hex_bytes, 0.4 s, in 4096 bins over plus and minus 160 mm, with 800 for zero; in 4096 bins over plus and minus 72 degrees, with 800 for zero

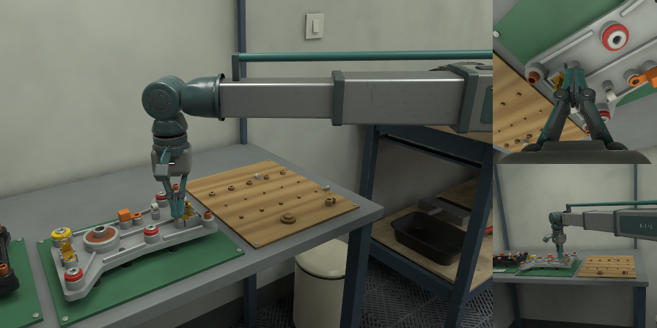R -145 386 696, 1 100 0, -100 1 -4, 0. Base. Camera 464, -1 38 92, 100 1 0

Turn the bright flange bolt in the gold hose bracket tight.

8017FF7FE8047F331AFFF800800800
